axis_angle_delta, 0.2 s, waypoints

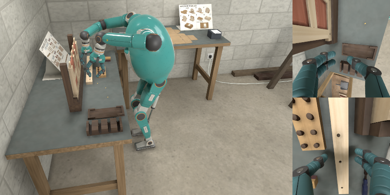R 455 -182 836, -1 -2 -100, 100 -1 0, 67, tips 0 -43 145, 12 42 147, -12 42 146. L 400 400 1024, 29 -1 -96, -96 2 -29, 27, tips 0 23 146, 12 -22 147, -12 -22 147. Base. Camera 349 1659 1703, -18 -80 -57, -98 21 1

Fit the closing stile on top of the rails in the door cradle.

right position: -0.1 0.0 -2.3; rotation: 0.93 0.31 0.19 0.7; gripper: 6.5; thumb: 0.0 0.1 0.0; index: 0.0 -0.1 0.0; middle: 0.0 -0.1 0.0
left position: 0.0 0.0 0.0; gripper: 2.8; thumb: 0.0 0.1 0.0; index: 0.0 0.0 0.0; middle: 0.0 0.0 0.0
